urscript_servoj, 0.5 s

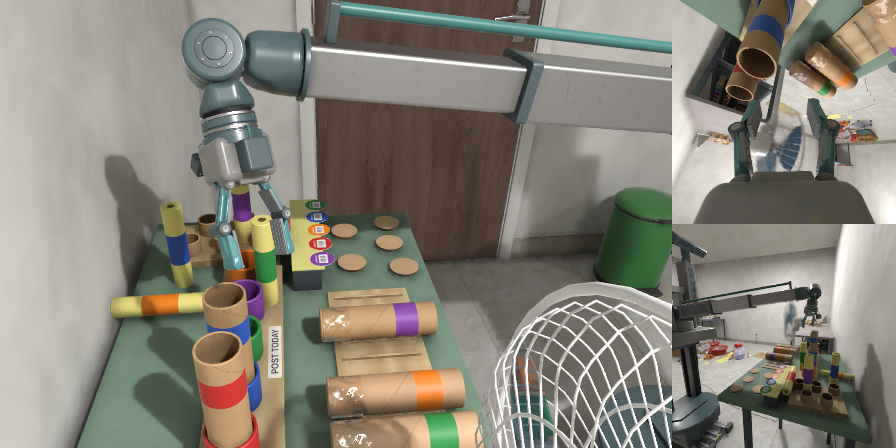R joints -5 98 253 253 29 -104 62, 963 192 247, -17 46 -87, -79 -59 -15, 59. Torso joints 579. Base. Camera 923 722 599, -8 -85 -51, -100 9 0
servoj([-0.0928, 1.7128, 0.253, 0.253, 0.5064, -1.8224, 1.0894])
rq_move(98)
set_torso([0.579])
set_base([0.000, 0.000, 0.0000])

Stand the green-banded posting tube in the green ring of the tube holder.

servoj([-0.1950, 1.7300, 0.192, 0.193, 0.2498, -1.6308, 0.8697])
set_base([0.000, 0.000, -0.0001])
